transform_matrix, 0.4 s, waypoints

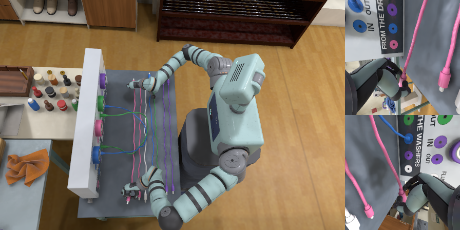R 451 -357 79, 8 -65 -76, 99 13 -1, 5, tips 15 26 90, 15 49 92, 6 38 53. L 459 295 65, 14 64 -76, -98 22 1, 4, tips 15 -27 90, 16 -50 92, 5 -37 53. Base. Camera 414 456 1382, -13 -42 -90, -99 4 12
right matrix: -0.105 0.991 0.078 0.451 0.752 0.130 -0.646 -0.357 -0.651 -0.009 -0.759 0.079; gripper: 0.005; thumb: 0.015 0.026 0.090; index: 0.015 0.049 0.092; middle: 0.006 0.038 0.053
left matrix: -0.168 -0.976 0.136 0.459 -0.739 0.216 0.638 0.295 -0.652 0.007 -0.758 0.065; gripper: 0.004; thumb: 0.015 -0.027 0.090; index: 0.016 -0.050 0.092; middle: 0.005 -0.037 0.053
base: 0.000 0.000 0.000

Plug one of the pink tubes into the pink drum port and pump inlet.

right matrix: -0.323 0.914 0.243 0.453 0.702 0.404 -0.587 -0.326 -0.635 -0.019 -0.772 0.160; gripper: 0.000; thumb: 0.016 0.036 0.086; index: 0.017 0.040 0.086
left matrix: -0.365 -0.886 0.287 0.460 -0.675 0.464 0.574 0.288 -0.641 0.016 -0.767 0.133; gripper: 0.000; thumb: 0.016 -0.036 0.086; index: 0.017 -0.040 0.087
